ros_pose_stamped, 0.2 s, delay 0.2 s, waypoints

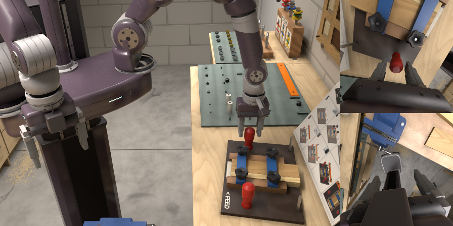R 321 -138 1162, 0 0 -100, 0 -100 0, 94. L 297 462 939, 0 0 -100, -56 -83 0, 49. Base. Camera 957 -245 1630, -72 44 -54, 55 84 -4
right_pose: {position: {x: 0.3212, y: -0.1380, z: 1.1617}, orientation: {x: 1.000, y: 0.000, z: -0.001, w: 0.001}}
right_gripper: {position: 0.0940}
left_pose: {position: {x: 0.2973, y: 0.4622, z: 0.9391}, orientation: {x: 0.955, y: -0.295, z: -0.002, w: 0.001}}
left_gripper: {position: 0.0486}
base: {forward: 0.0000, left: 0.0000, turn_left: 0.000}

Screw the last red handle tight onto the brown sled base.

right_pose: {position: {x: 0.3205, y: -0.1379, z: 1.1619}, orientation: {x: 1.000, y: 0.000, z: 0.000, w: 0.000}}
left_pose: {position: {x: 0.2974, y: 0.4621, z: 0.9391}, orientation: {x: 0.990, y: 0.139, z: 0.000, w: -0.001}}
base: {forward: 0.0005, left: -0.0002, turn_left: 0.000}
